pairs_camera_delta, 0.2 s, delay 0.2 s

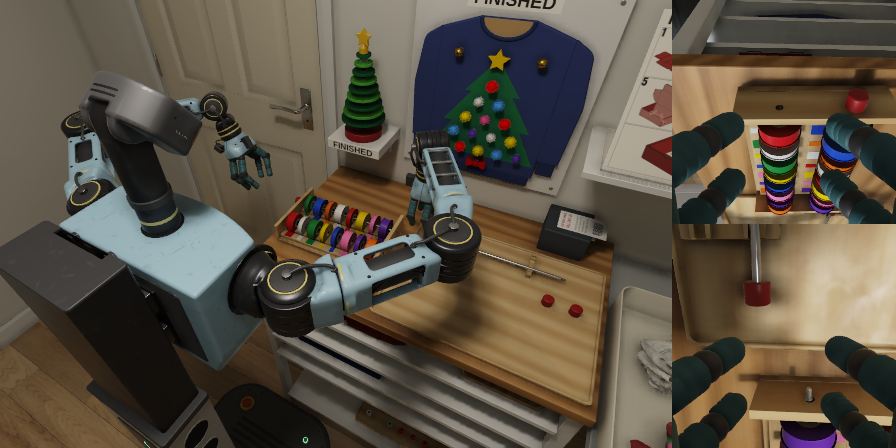R 229 -22 1051, 7 69 72, -48 66 -58, 43, tips 19 -29 131, 19 30 131, -19 30 132, -19 -30 131. L -219 -128 1125, 42 79 45, 48 -61 63, 44, tips 19 30 131, 19 -30 131, -19 -31 131, -19 30 131. Base. Camera 802, -4 -75 -66

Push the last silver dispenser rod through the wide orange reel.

R: position x=+99 y=+33 z=-18 rotation rx=+3.2 ry=+1.7 rz=-1.3 grip=-22 thumb thumb_x=+0 thumb_y=+13 thumb_z=-1 index index_x=+0 index_y=-15 index_z=-2 middle middle_x=+0 middle_y=-16 middle_z=-2 ring ring_x=+0 ring_y=+15 ring_z=-2 | L: position x=-3 y=-2 z=-4 rotation rx=-0.9 ry=-0.3 rz=+0.4 grip=-17 thumb thumb_x=+0 thumb_y=-9 thumb_z=-1 index index_x=+0 index_y=+12 index_z=-2 middle middle_x=+0 middle_y=+12 middle_z=-2 ring ring_x=+0 ring_y=-12 ring_z=-2 | base forward=+0 left=+0 turn_left=+0.0
